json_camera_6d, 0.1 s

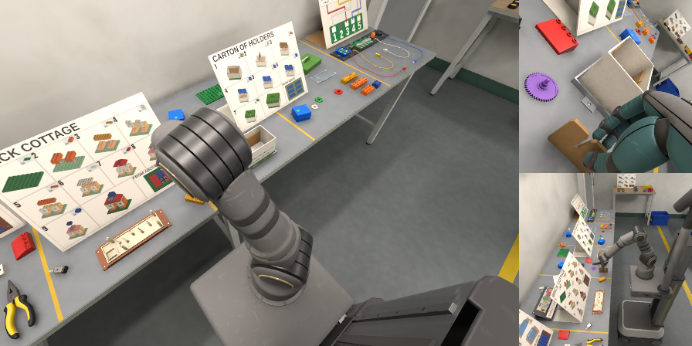R -138 6 740, 0 58 82, 75 -54 38, 14, tips 13 26 104, 18 52 106, 3 53 105. Base. Head -40 55. Camera 1467, 0 -58 -82
{"arm": {"position": [-0.138, 0.006, 0.740], "rotation": [-0.657, -0.616, 0.435, 0.754, -0.538, 0.378], "gripper": 0.014, "thumb": [0.013, 0.026, 0.104], "index": [0.018, 0.052, 0.106], "middle": [0.003, 0.053, 0.105]}, "base": [0.000, 0.000, 0.000], "head": [-0.698, 0.958]}

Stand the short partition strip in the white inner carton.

{"arm": {"position": [-0.138, 0.006, 0.740], "rotation": [-0.658, -0.616, 0.434, 0.753, -0.538, 0.378], "gripper": 0.008, "thumb": [0.013, 0.030, 0.104], "index": [0.018, 0.048, 0.106], "middle": [0.003, 0.050, 0.105]}, "base": [0.000, 0.000, 0.000], "head": [-0.699, 0.958]}
